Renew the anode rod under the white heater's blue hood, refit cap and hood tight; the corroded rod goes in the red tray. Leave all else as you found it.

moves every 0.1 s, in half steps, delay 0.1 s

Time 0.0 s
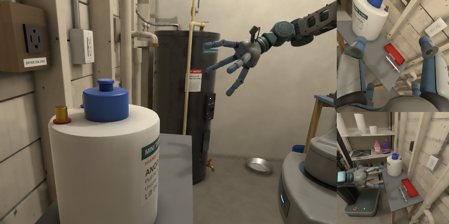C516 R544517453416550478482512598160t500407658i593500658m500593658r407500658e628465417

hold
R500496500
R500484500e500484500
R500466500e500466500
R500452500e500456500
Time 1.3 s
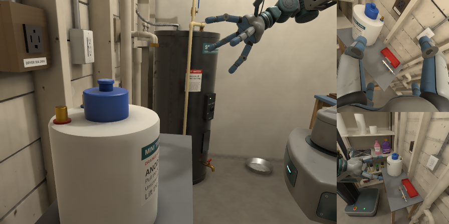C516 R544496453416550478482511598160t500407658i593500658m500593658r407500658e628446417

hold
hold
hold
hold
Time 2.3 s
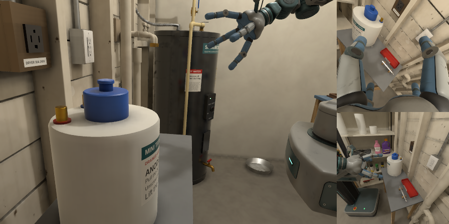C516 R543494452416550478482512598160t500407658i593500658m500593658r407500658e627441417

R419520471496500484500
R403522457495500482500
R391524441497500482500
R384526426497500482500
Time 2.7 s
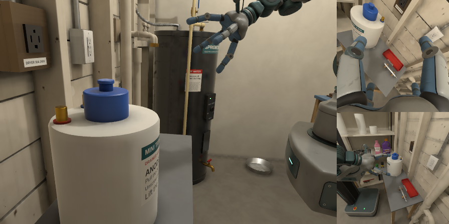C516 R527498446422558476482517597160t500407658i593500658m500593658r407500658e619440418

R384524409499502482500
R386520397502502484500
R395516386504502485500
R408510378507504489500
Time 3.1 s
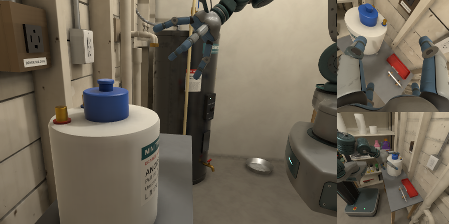C516 R503503428430567475485520597160t500407658i593500658m500593658r407500658e607439416

R421504372507504493500
R435496372506504497500
R450492378504504499500
R464490388503504504500
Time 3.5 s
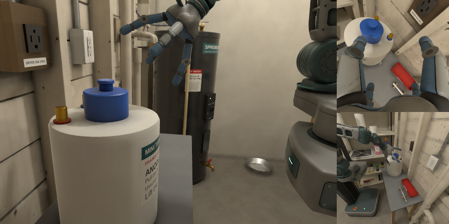C516 R486505402434572479488517598160t500407658i593500658m500593658r407500658e597438412

R473488399501504506500
R484486413
R490488429501502504500
R494490446499502504500
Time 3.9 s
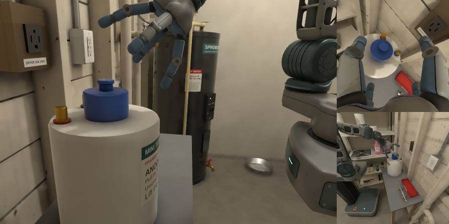C516 R480502381432571482490516598160t500407658i593500658m500593658r407500658e592438410

R497492464499500504500e488500504
R499494482e493502507
R497500492
hold
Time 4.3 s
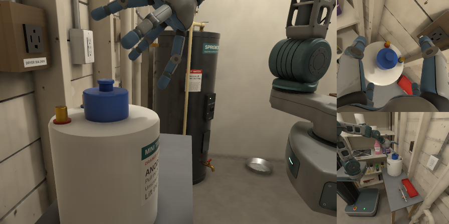C516 R479501372430569481490517598160t500407658i593500658m500593658r407500658e590438410

hold
hold
hold
hold
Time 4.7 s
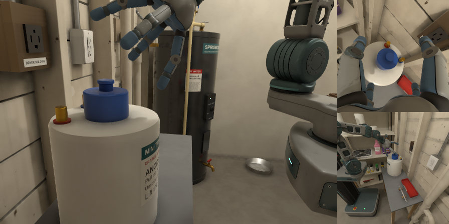C516 R479501372431570481490516598160t500407658i593500658m500593658r407500658e589438410

R492504497503500492500t500509500i491500500m500491500r509500500
R483508492505500481500t500512500i488500500m500488500r512500500
R472512488508500471500t500511500i489500500m500489500r511500500
R468514486509502464500t500511499i490500499m500490499r510500499
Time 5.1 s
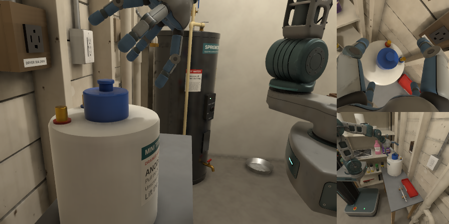C516 R478501372435574483491515598152t500415658i586500658m500586658r414500658e585438408

R468516486509502464500t500511500i489500500m500489500r511500500
R468516486509500464500t500511500i489500500m500489500r511500500
R468514486509500464500t500512500i489500500m500489500r511500500
R468516486509500464500t500511500i489500500m500489500r511500500
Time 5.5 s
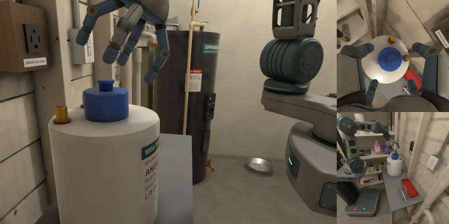C516 R472505369456589488495510599125t500429658i573500658m500573658r427500658e568439401

R474520490509500464500t500511500i489500500m500489500r511500500
R481524493509500464500t500512500i489500500m500489500r511500500
R489526495509500464500t500512500i489500500m500489500r511500500
R493530497510500468500t500512500i488500500m500488500r512500500
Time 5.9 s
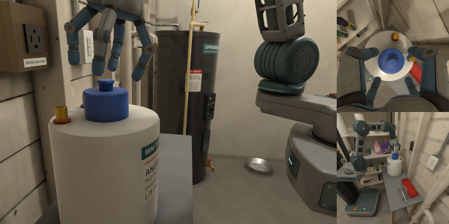C516 R467509367481598495497505600097t500444658i560500658m500560658r440500658e548443392

R498532500507500477500t500512500i488500500m500488500r512500500
R500530500504500485500t500505500i488500500m500488500r512500500
R500518500t500506500i493500500m500493500r507500500
R500506500i494500500m500494500r506500500
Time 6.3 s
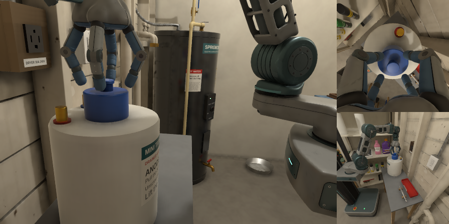C516 R467516367500600500497500600069t500458658i546500658m500546658r454500658e536448387

Rt500505499i493500498m500493498r507500498
Rt500513495i479500493m500479493r521500493
Rt500499500i498500500m500498500r502500500
Rt500502502i499500502m500499502r501500502
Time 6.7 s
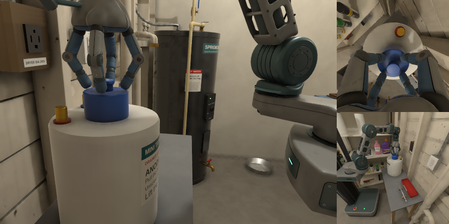C516 R467516367500600500497500600050t500466656i534500656m500534656r466500656e536448387

Rt500500502i501500503m500501503r499500503
Rt500504500
Rt500505500i495500500m500495500r505500500
Rt500505500i495500500m500495500r505500500
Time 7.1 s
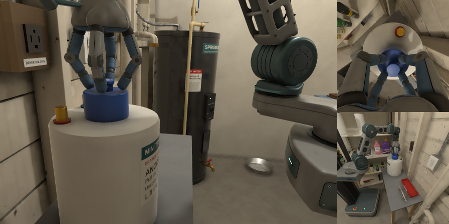C516 R467516367500600500497500600045t500468657i532500658m500532657r468500657e536448387

Rt500505500i495500500m500495500r505500500
Rt500505500i495500500m500495500r505500500
Rt500505500i495500500m500495500r505500500
Rt500505500i495500500m500495500r505500500
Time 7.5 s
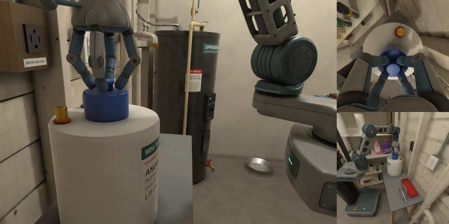C516 R467516367500600500497500600033t500474657i526500657m500526658r474500657e536448387

Rt500505500i499500500m500500499r501500500
Rt500515492i476500487m500475487r524500487
Rt500530480i455500466m500454466r545500466
Rt500539468i445500445m500444445r555500445
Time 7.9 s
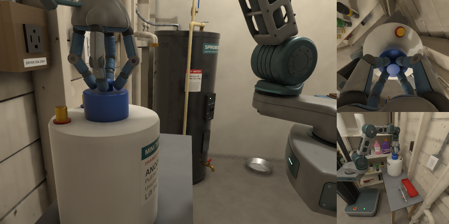C516 R467517367500600500497500600027t500478657i523500657m500524657r477500657e536448387

Rt500537471i448500448m500447448r552500448
R500488500i449500449
R498482500r551500449
R498464500
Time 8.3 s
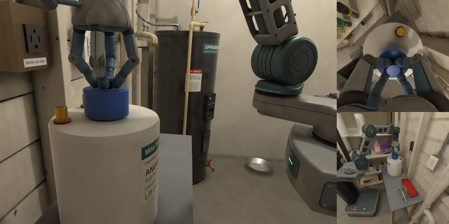C516 R467516367500600500497500600021t500481655i520500656m500521656r480500656e536448387

R500448500
R510446515500504500500
R524454541500510500500
R540472571500516500500
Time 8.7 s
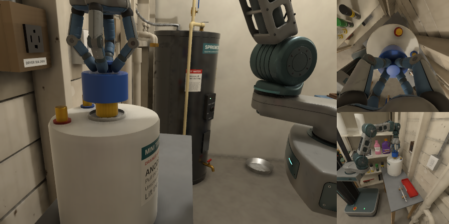C516 R467507368500600500498500600021t500481655i520500656m500521656r480500656e537447387

R551496588500520500500
R554512593500522498500
R554516593500522498500
R554518593500522500500
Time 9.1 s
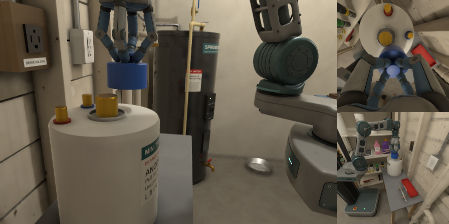C516 R476505384500600500512500599021t500481655i520500656m500521656r480500656e548443396

R556520593500522500500
R553530591500520500500
R548546584502518498500
R540566567502516498500
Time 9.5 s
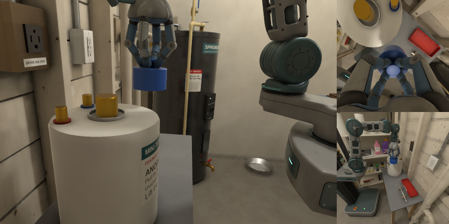C516 R488510404499600499527501596021t500481655i520500656m500521656r480500656e560441404

R527586547500510500500
R516600528500506500500
R508608515
R505608505e471516512
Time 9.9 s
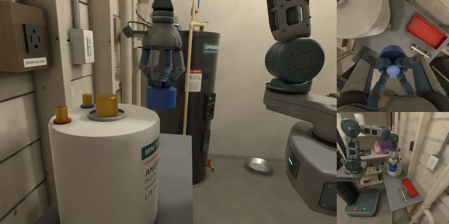C516 R494527415500600499535500594021t500481655i520500656m500521656r480500656e562441408

R505608503e465522513
R505608505
R503610504
R500608502
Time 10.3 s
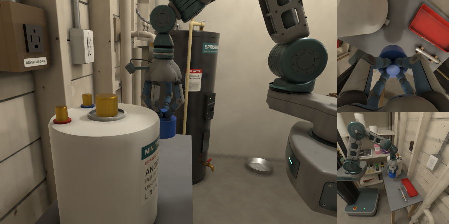C516 R495550417501600500535500594021t500481655i520500656m500521656r480500656e554445411

R503604504
R503594504
R500576502
R500554500
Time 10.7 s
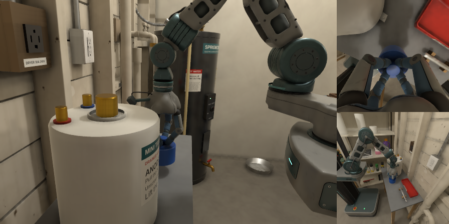C516 R495572417501600500535500594021t500481655i520500656m500521656r480500656e542453412

R500534500
R500518500
hold
hold
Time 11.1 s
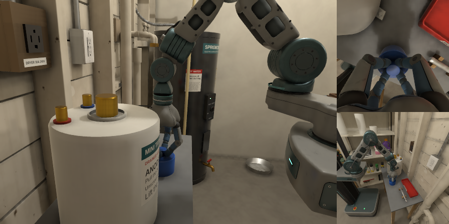C516 R495580418500600500535500594021t500481655i520500655m500521656r480500656e537457412

R500502500t500528481i457501466m500456465r543501466
R500496500t500510495i483500491m500483491r517500491
R500494500t500499500i501500500m500501500r499500500
Rt500497500i503500500m500503500r497500500
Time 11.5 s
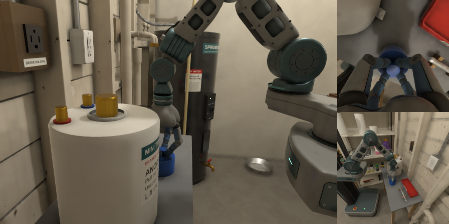C516 R495580417501600500535500594022t500480655i520500656m500521656r480500656e537457412

Rt500496500i504500500m500504500r495500500
R500492500t500485501i515500501m500514501r485500501
R500466500500504500500t500482501i517500501m500517501r483500501
R500438500500510500500t500489501i512500501m500511501r489500501
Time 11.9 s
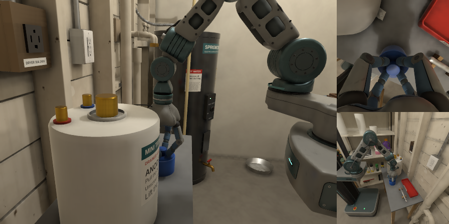C516 R495579418500600500535500594036t500473656i527500656m500528656r472500656e538456413

R500412498500514500500i504500500m500503500r496500500
R500396498500518500500t500501500m500499500r500500501
R497386496500520500500t500501500i499500500r501500500e564464495
R497386496500520500500
